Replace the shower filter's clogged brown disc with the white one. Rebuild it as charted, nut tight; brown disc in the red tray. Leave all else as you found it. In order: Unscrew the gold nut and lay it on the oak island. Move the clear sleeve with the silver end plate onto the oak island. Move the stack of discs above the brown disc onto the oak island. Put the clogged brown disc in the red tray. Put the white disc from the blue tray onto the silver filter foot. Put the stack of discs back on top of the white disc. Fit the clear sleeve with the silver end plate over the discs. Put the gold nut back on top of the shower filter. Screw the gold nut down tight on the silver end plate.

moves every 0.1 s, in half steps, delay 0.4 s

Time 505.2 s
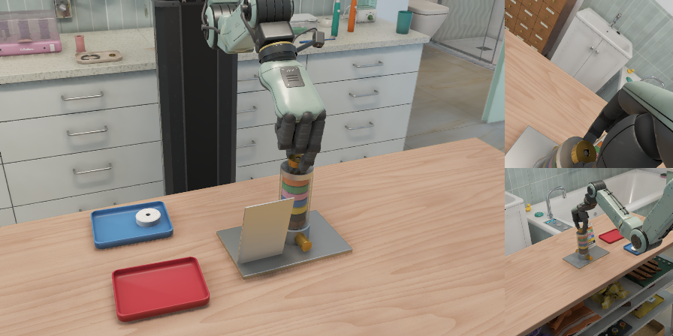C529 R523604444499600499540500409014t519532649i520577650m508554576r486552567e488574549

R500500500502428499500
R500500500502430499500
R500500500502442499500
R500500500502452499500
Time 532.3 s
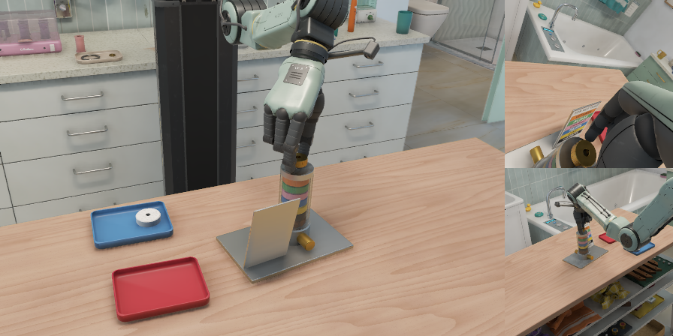C529 R523604444501600500447500415022t519527648i520585650m508552589r486548579e500570548

R500498500502546501500
R500498500502544501500
R500498500500542500500
R500498500500536500500
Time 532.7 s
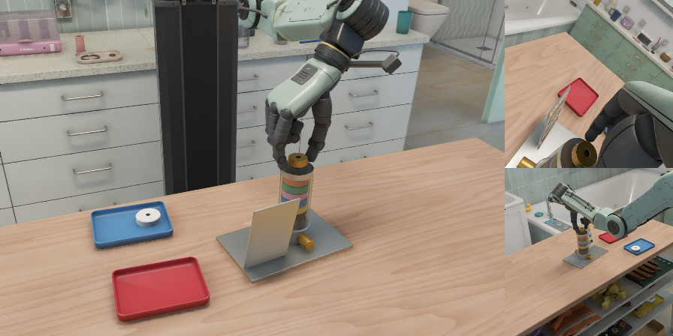C529 R523604444500600499410500456022t519527648i520585650m508552589r486548579e509558538

R499498502502526501500
R499498502502514501500
R500500500
hold
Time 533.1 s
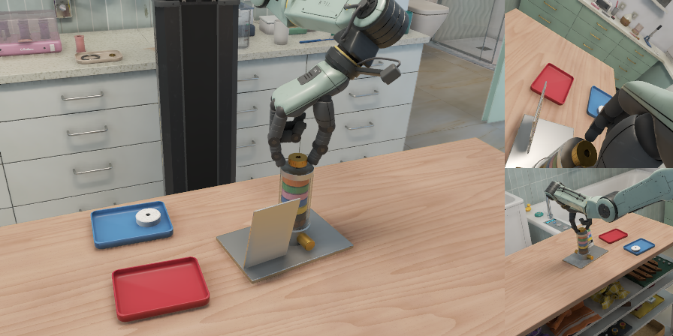C529 R523604444500600499401500490022t519527648i520585650m508552589r486548579e514544528

hold
R500498500500498500500t500502501i500497500
Rt500504500i500495500
R500500500500498500500t500504500i500494500
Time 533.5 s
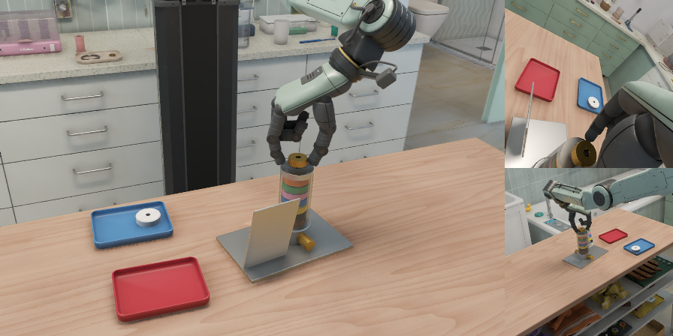C529 R523604444500600500400500502022t519527648i520585650m508552589r486548579e515535524

R500500500500496500500t500501500i500494500
R500500500500496500500i500494500
R498502501500496500500i500494500
R500502500500490500500t501505499i501496499
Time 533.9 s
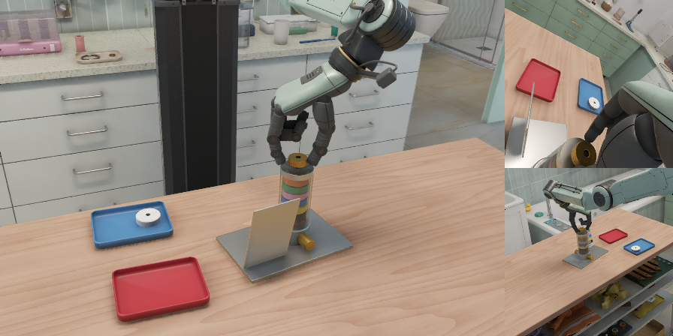C529 R523604444500600500400500502020t519529649i520583650m508552589r486548579e515536524

R500500500500482500500t501511498i501492498m500500497r500501498
R500500500500470500500t501516496i502488496m501500496r500500496
R501500498498460499500i502487496
R500500500498456499500t500516497i502486496m500500496r500500497
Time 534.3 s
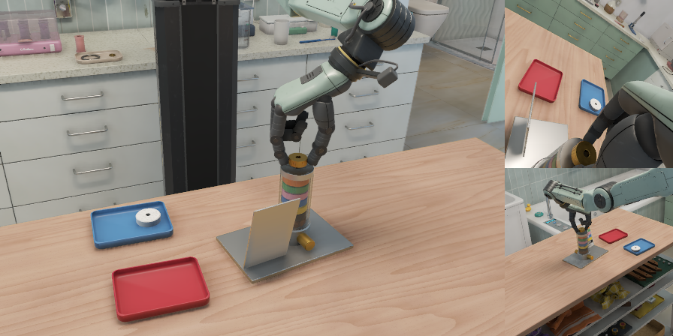C529 R523604444500600500400500499017t519529649i520578651m508552589r486548579e515538525

R498500499500454500500t500515497m500500496r500500497
R498500499500448500500m500500496r500500497
R500500500500438500500m500500496r500501497
R500500500500428500500m500500496r500501497
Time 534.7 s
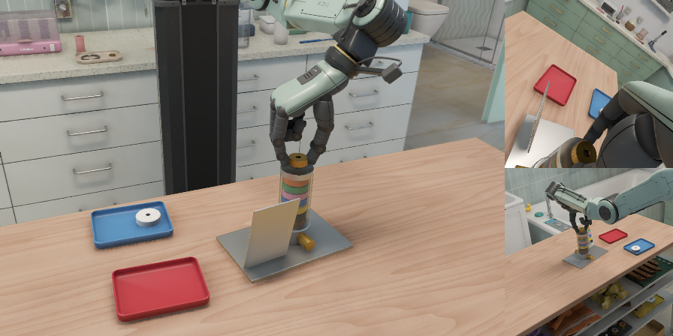C529 R523604444500600500403500477014t520532648i521577650m508552586r486548576e512549532

R498500499500424500500
R498502499499426498500m500501497r500501497
R500502500499426498500
R500500500500426500500
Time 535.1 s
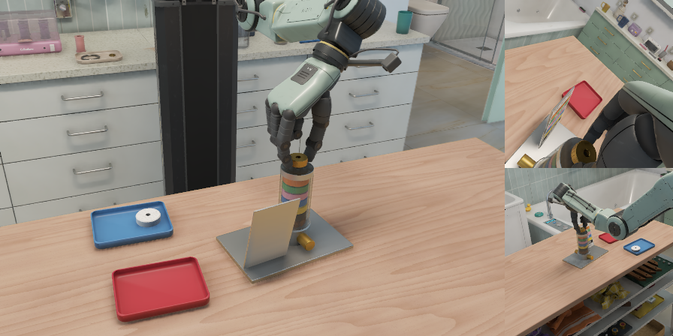C529 R523604444500600500420500440014t520532649i521577650m508553581r486549572e506562541

R500500500500428500500i502485496m500501499r500502498
R500502500501430498500
R500502500501430498500
R498502499501430498500
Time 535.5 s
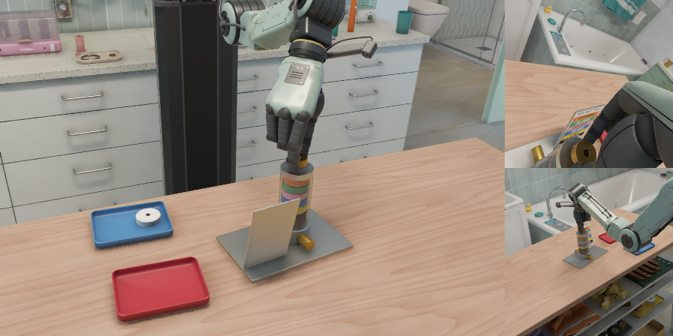C529 R523604444500600500466500406014t520532649i521577650m508553577r486550569e497572550

R498502499502430499500
R500502500502430499500
R500502500503430497500
R500502500503430497500
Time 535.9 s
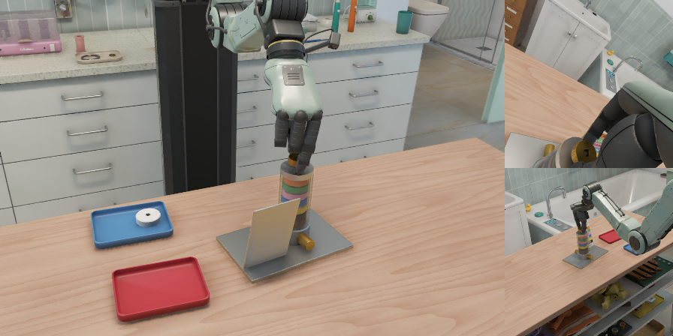C529 R523604444499600499520500402015t520532649i520577650m508554576r486552567e490575551

R500500500502428499500
R500500500502426499500
R500500500502428499500t498513496
R499500502502438499500
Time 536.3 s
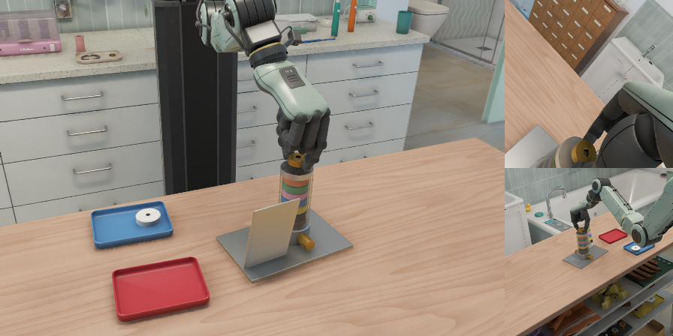C529 R523604444499600499568500426014t521532649i520577650m508554576r486552567e485571544

R499500502502448501500
R500500500502454501500
R498500499502456501500
R498500499502458501500
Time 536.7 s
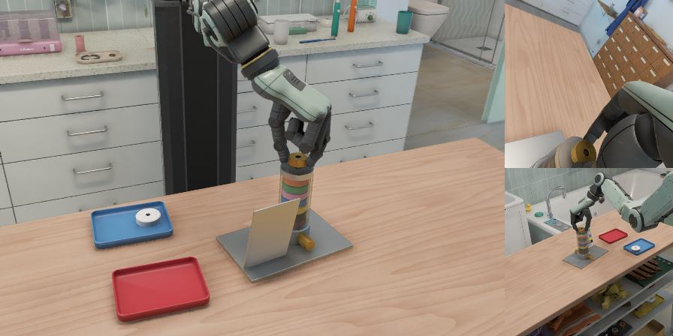C529 R524604444500600499596500473014t521532649i520577650m508554576r486552567e483560532

R500500500504464501500
R499500502504476501500
R499500502502488501500
hold
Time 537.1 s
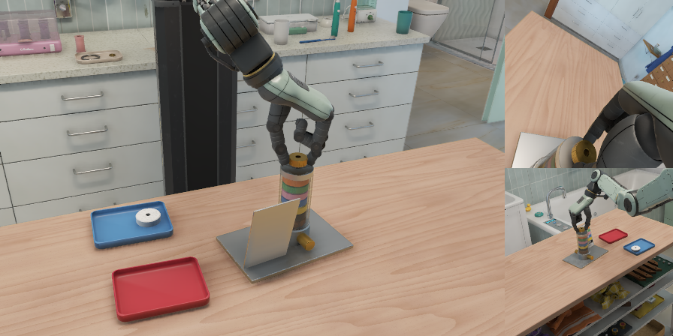C529 R524604444500600499599500510015t520532648i520577650m508554576r486552567e483547522

hold
R500498500
hold
R500496500
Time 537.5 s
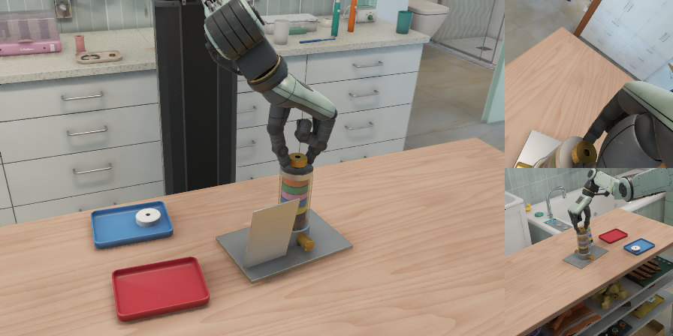C529 R524604444500600500596500529015t519532648i520577650m508554576r486552567e485536515

R500494500
hold
hold
hold
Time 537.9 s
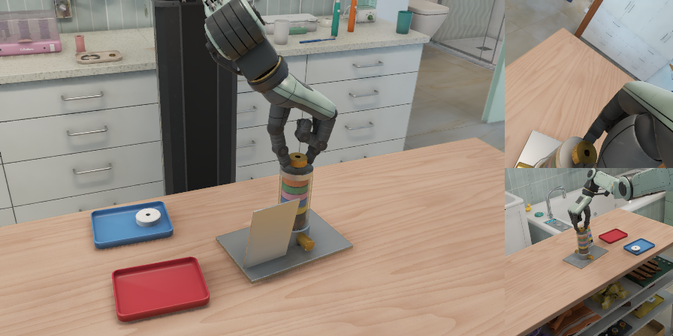C529 R524604444500600500596500529015t518532648i520577650m508554576r486552567e485535515

hold
hold
Rt502514497
R501498502
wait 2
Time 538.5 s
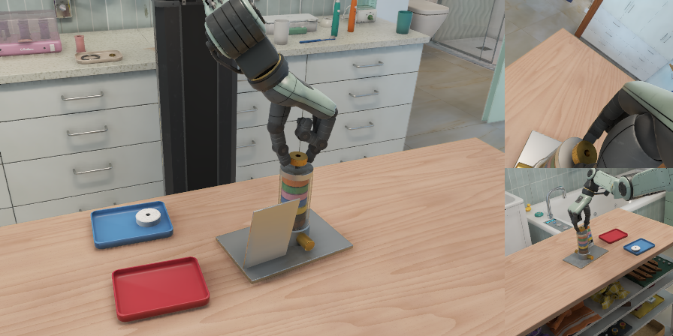C529 R524603444500600500596500529015t518532648i520577650m508554576r486552567e485535515

R500500500
R500498500
R500488500
R502478501500502500500
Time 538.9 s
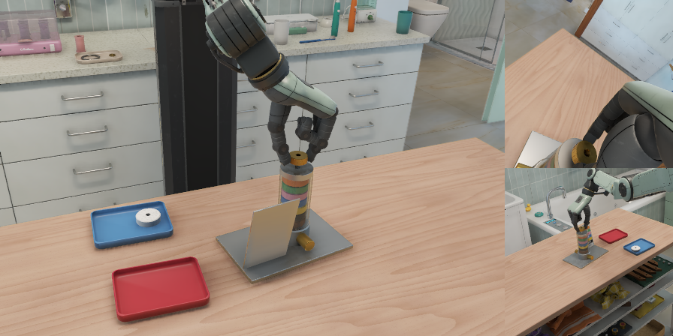C529 R524603444500600500596500529015t519532648i520577650m508554576r486552567e485536515

R511468499500512500500
R525466499500526500500
R559476499500536500500
R588492497500544500500
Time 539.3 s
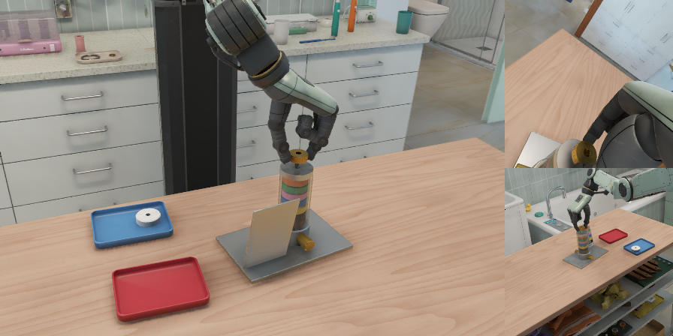C529 R524601444500600500596500529015t519532648i520577650m508554576r486552567e485536515

R604502495500548500500
R606510496500550500500
R595530495498556499500
R581554495498562499500
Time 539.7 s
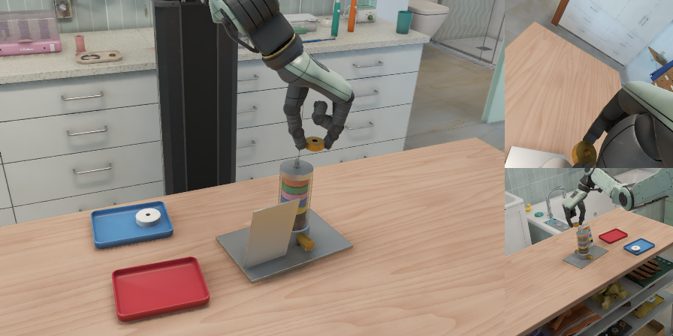C529 R533596444500600500600500508015t519532648i520577650m508554576r486552567e487544520

R553580497498562499500
R528596498496558499500
R510606501496552499500
R502606501498550499500
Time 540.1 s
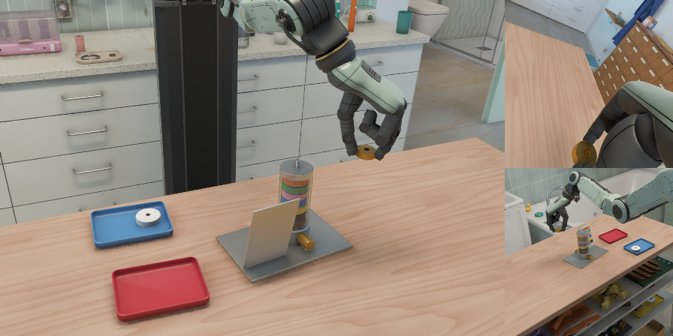C529 R555600443500600501594501467015t519532648i520577650m508554576r486552567e497551527

R498602499498548501500
R499596502498542501500
R499576502498532501500
R498554499498520501500
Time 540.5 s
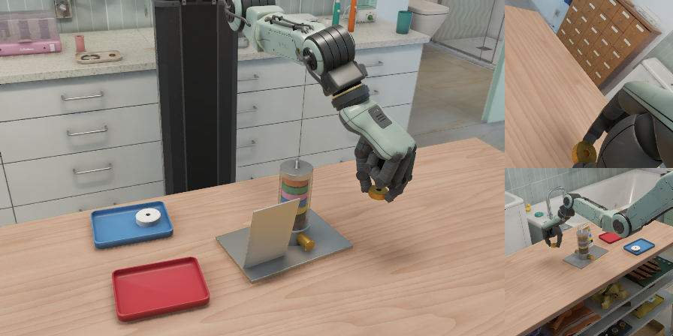C529 R561621442500600501572500430014t519532648i521577650m508554576r486552567e502561538

R498534499
R498524501
hold
R499504502500502500500
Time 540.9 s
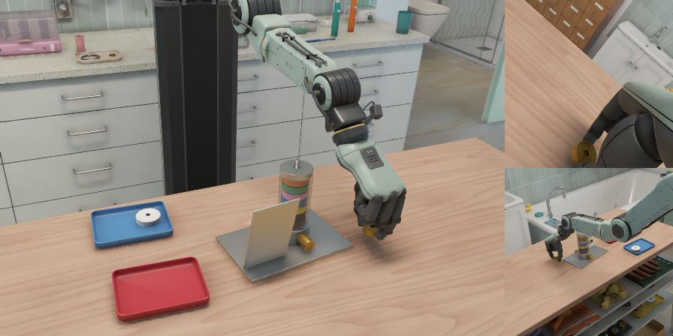C529 R561640442500600501549501413014t519532648i521577650m508554576r486552567e505563541

hold
hold
R499504502500498500500t501511498i502489497
Rt500504499i500496499
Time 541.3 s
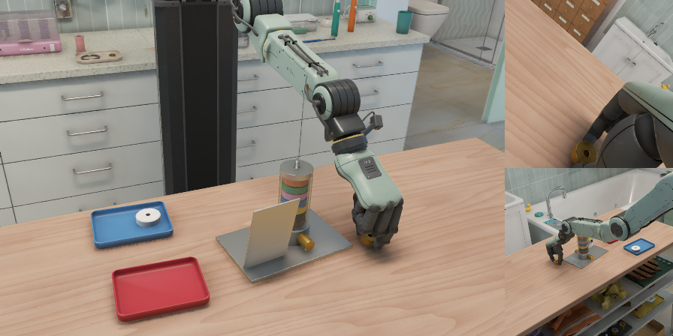C529 R561644442500600500547500412014t519532648i521576650m508554576r486552567e506562540

Rt500499500i500501500
R500504500
Ri500501500
R500502500t500500499i500502500
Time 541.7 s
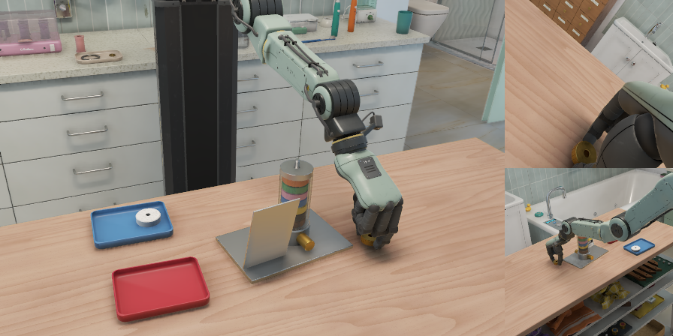C529 R561644442501600499547499412015t519531649i521576650m508554576r486552567e505562541

R500492500t500498500i499504500
R500480500502502501500t500494500i498511500m500498503r500498504
R498460499501510498500t501491500i499512500m500499504r500498506
R498442501499520496500t500489500i499512500m500498509r500499506
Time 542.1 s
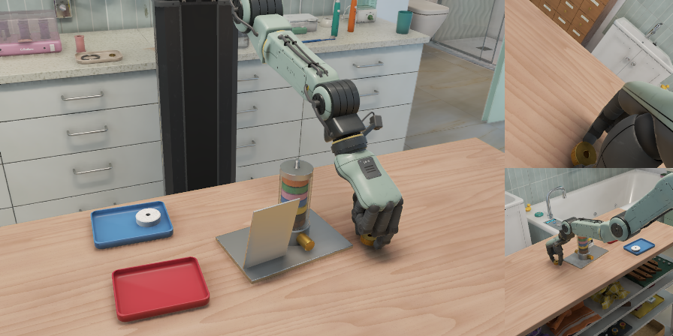C529 R561644442501600500547499412017t519529649i521577650m508554576r486552567e505562541

R499424502500528492500t500489500i500510500m500499509r500499507
R499412502501532490500t500489500i500510500m499500507r500499506
R498408499498534491500t500491500i500509500m499501505r500498505
R496408499498536491500r500499503
